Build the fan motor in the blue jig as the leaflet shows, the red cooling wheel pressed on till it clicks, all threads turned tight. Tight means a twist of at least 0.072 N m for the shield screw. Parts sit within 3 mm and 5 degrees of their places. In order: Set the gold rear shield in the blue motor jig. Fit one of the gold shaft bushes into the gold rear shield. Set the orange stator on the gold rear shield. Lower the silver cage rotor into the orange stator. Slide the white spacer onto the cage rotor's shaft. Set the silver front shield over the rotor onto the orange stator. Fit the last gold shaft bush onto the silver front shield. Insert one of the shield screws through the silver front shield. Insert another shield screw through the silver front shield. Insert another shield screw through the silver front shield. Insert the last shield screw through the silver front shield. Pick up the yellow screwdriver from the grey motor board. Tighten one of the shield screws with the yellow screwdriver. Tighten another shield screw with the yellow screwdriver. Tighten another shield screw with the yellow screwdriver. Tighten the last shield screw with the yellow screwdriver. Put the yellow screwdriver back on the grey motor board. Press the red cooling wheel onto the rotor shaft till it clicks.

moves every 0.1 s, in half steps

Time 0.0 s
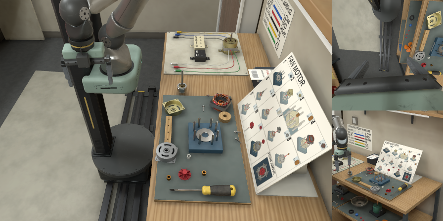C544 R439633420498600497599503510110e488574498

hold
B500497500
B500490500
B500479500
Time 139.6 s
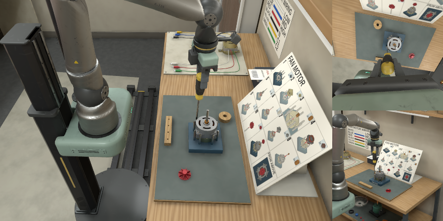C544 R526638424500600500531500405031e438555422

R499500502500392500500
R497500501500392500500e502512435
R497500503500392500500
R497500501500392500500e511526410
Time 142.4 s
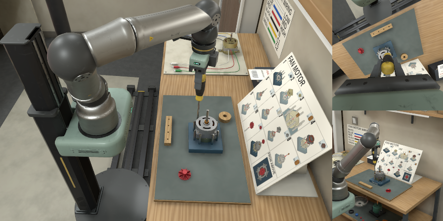C544 R524639424500600500545500589031e449577374

R501506503497606501500
R501506503499606502500
R502506501499606502500e477454577
R502506501499604502500
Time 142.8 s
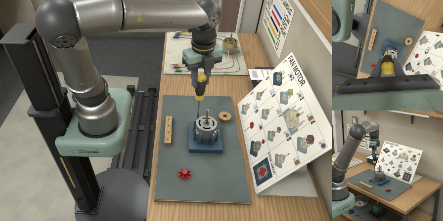C544 R525639424501600501596499529031e442566389

R502506501499604504500
R500506500497606503500
R500506500497606501500
R499506497499606502500e497478586
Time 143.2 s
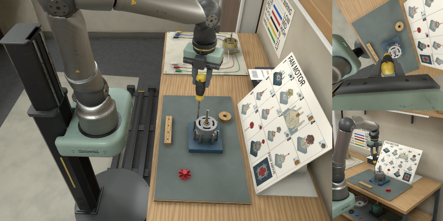C544 R525639424501600500588499452031e438558409

R499506497499606504500
R499506497499604504500
R498506499499604504500
R496506499499606502500
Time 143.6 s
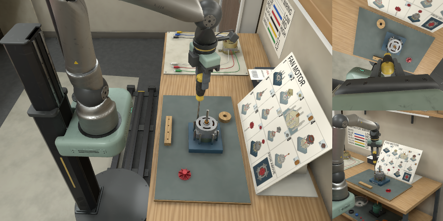C544 R526639423501600500527499404031e438555422

R496504499499606502500
R496504499501602503500e505500517
R496506499501588503500
R496504501501572503500
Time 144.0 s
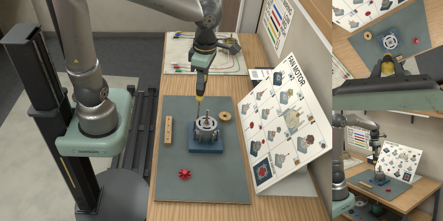C544 R526639423501600498455499411031e438555425

R496504501501566503500
R496504501501566503500
R496504501502566501500
R496504501504564501500
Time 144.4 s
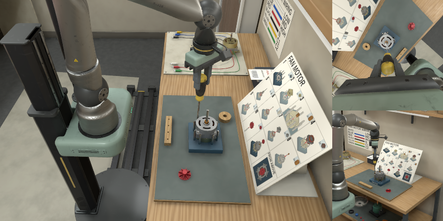C544 R525639422501600498418500443031e438555426

R497504501502564501500
R497504503501566503500
R495504502502566501500
R495504502502562501500
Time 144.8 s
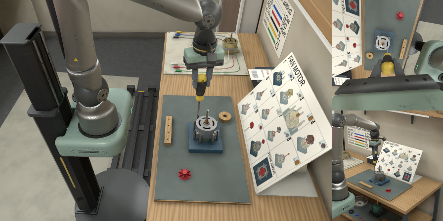C544 R525639422500600498401500487031e438555427

R497504501502540501500
hold
hold
R499504502502504501500
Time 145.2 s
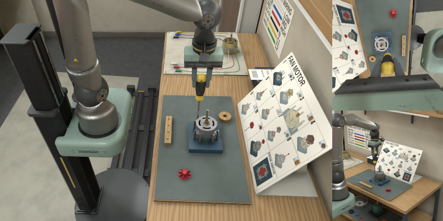C544 R525639422500600498400500503031e438555427

hold
R499504502502502501500
R499504502502494501500
R499504502502486501500
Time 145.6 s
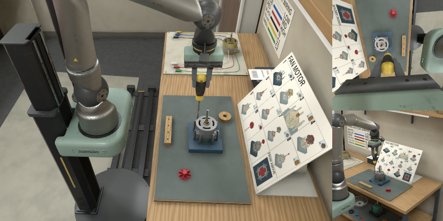C544 R525639422500600498400500502031e438555427

hold
R499504502502496501500
hold
hold
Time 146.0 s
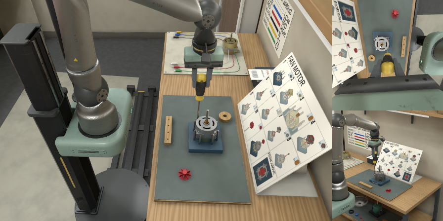C544 R525639422500600498400500497031e438555427

R499494502502488501500
R499484502502476501500e497500486
R500468500502460501500e494500481
R503462492502444501500e494500481
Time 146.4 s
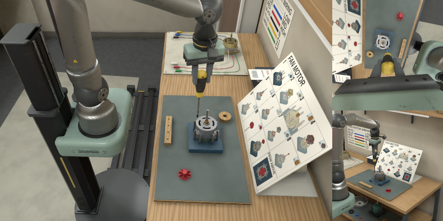C544 R525634422500600499404500474031e437555424

R501474479502422501500
R501492467500402500500
R502500460500394500500e501502485
R501502462500390500500e502504475
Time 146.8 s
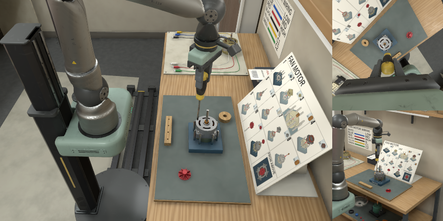C544 R525632415500600500447500415031e437555421

R502504465500394500500e500506464
R501504468498406499500e499508451
R499502478500432500500e498510453
R498502487500458500500
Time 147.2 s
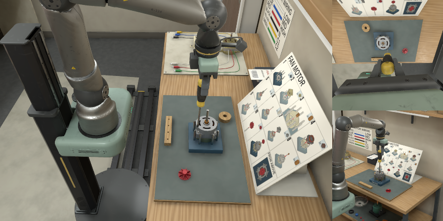C544 R525633409500600500506500400031e436557411

R500500494500478500500
hold
R500500500
hold
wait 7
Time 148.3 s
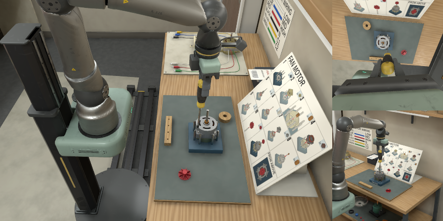C544 R525633409500600500512500401031e436558409

R500508500498500499500
R499516502499500497500
R499518502
R498514499
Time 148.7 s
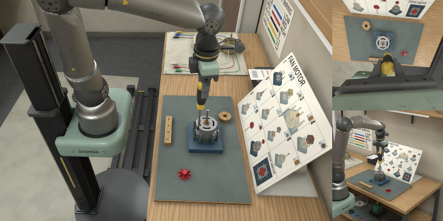C544 R525636409501600499512499401031e436558409

R500512500
R501512498500502500500
R501508498500520500500
R500502500500542500500
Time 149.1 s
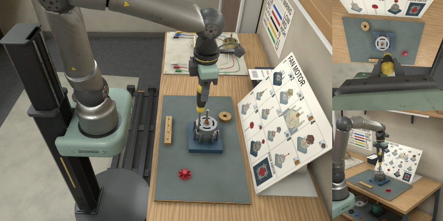C544 R525638409501600500506500400031e437557411

R498502499498568499500e506490555
R499502497498592499500
R499502497500604500500e511494553
R499502497499604502500
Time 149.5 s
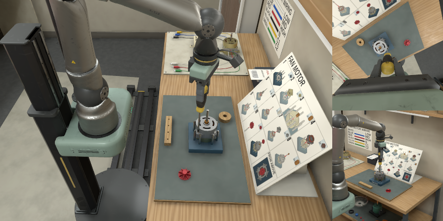C544 R525638408501600499445499417031e438555423

R499500497498604499500
R496500499498604499500
R496500499500604500500
R498500499500604500500
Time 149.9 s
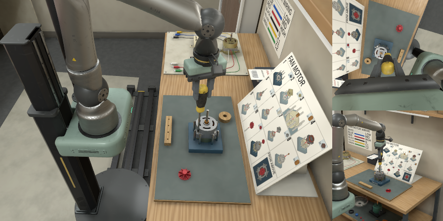C544 R524638408500600498404499472031e439555427

R498500499498604499500
R497500501498604499500
R497500501498602499500
R497500501498602499500
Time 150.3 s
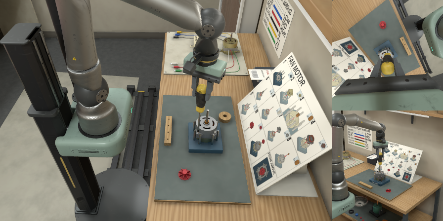C544 R524638408498600498418500557031e440555428

R497500501498604499500
R497500501500602500500
R499500502498590499500
R499500502498574499500
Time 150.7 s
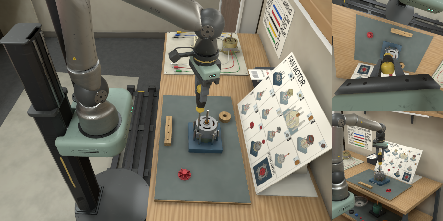C544 R523638409498600499479500598031e439555428

R500500500500544500500
R501500498500514500500
hold
hold
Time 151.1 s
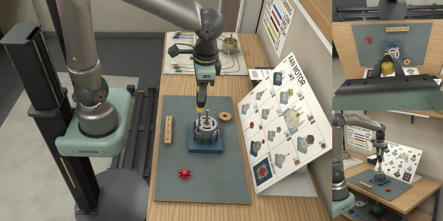C544 R523638409498600500498500600031e440555428

R500496500498494499500
R500490500498486499500
R501492498500472500500e497500490
R501498498500456500500
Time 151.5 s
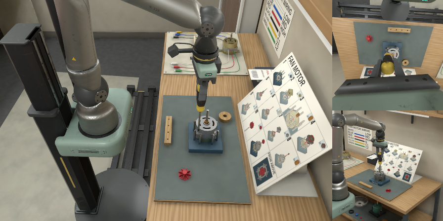C544 R523637408498600499487500599031e439555427

R501500498499430502500
R499500497499406502500
R503500499502394501500
R501500496502392501500
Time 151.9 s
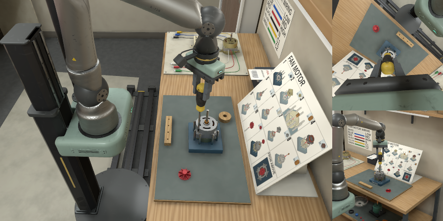C544 R524637408498600498428500570031e439555427

R503500499500392500500
R503500499500392500500e498500489
R503498499500392500500
R504498501501392503500e498502487
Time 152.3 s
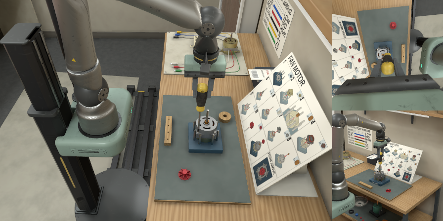C544 R524637408500600498400500494031e438555425

R504500501499392502500
R504500501500392500500
R500500500502392501500e492504457
R501500503500392500500
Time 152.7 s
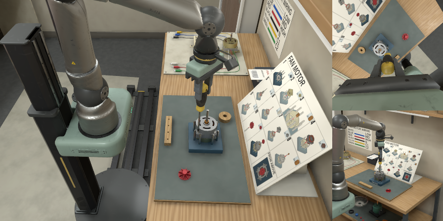C544 R525637408501600498437499422031e437556418

R503500503500392500500e492516421
R501498503500392500500
R499500502501392503500e500530404
R499500504499394502500
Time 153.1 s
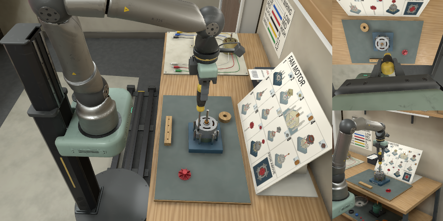C544 R525637409501600499516499401031e436561399

R501500504500394500500
R499500504502392501500e513550409
R497500501502392501500
R497500501500392500500
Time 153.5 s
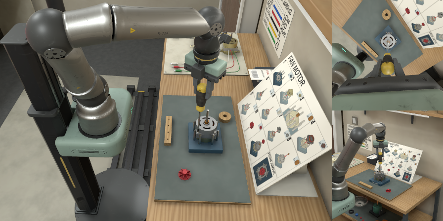C544 R525637409501600501583500445031e439571380

R495500502500392500500e526556427
R496500501500394500500
R498500499500394500500e534562440
R497500501499392502500
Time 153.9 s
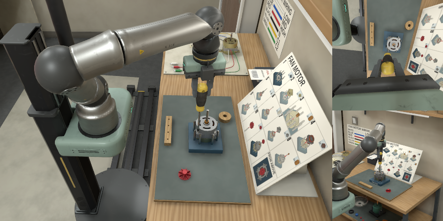C544 R524637410500600501597500524031e445584365

R499500497501392503500
R497500497502392501500e539566457
R497500497500392500500e530550470
R499500497500396500500e517526487
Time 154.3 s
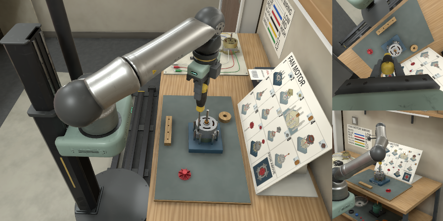C544 R524637409499600500547500588031e453597356

R498498499500408500500e505506498
R501500498500426500500
R500500500500458500500
hold
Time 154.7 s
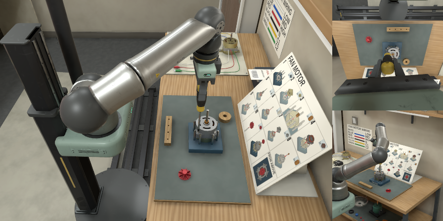C544 R524637409498600500495500600031e455600355

R497500501500498500500
R500500500
hold
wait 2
R499500502
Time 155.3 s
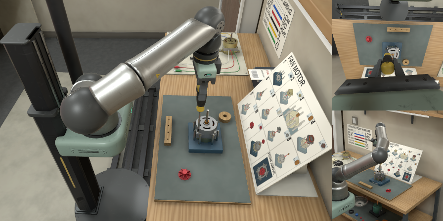C544 R523637409498600500494500600031e455600355

R497502501
R497506501
R500510500500502500500
R502508501500518500500
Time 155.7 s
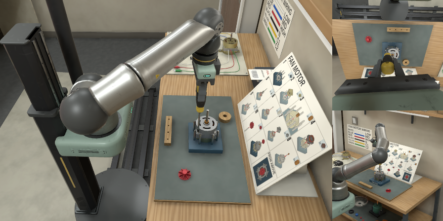C544 R523638409499600499494500600031e455600355

R500504500499542502500
R499504502500572500500
R499504502500596500500
R501504503500608500500
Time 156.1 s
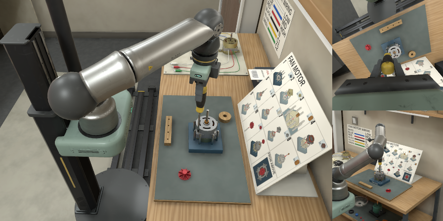C544 R523638409499600501544500590031e449591360

R503504503499612502500e467436550
R503504503499612502500
R501504503499610502500
R502504501497610501500e473442569
